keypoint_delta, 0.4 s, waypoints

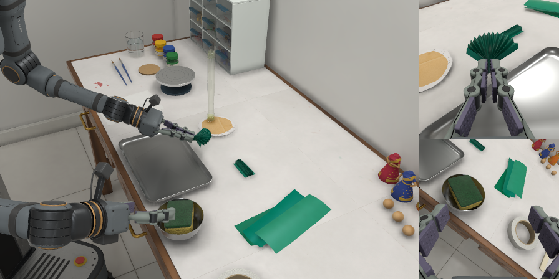R -116 639 589, 61 51 61, 80 -36 -49, 106. L -64 762 1008, 93 34 -12, -15 6 -99, 4. Camera 825, 0 61 79, 100 0 0

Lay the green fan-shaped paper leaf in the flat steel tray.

R500500500501500501500500501 L463503547442505395471502391
